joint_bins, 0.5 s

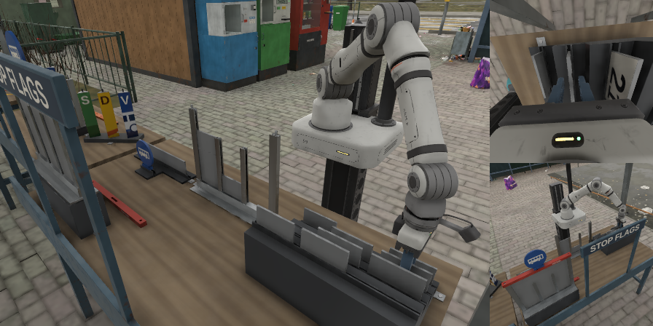R joints -46 52 87 0 40 136, 487 439 859, 1 1 -100, 100 -1 1, 28. Torso joints 553. Base. Camera 1111 521 1415, -64 -60 -48, -67 74 -3

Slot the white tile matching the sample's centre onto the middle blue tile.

128 128 128 128 128 128 0 128 128 128 128
